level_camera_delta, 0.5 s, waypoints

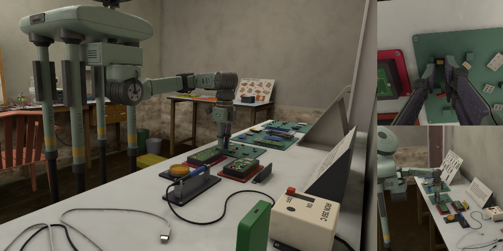R 140 265 921, 0 100 0, 66 0 75, 14. Base. Camera 289, 1 21 98, 100 -3 0

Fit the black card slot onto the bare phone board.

R485470477500432500497 B500500500
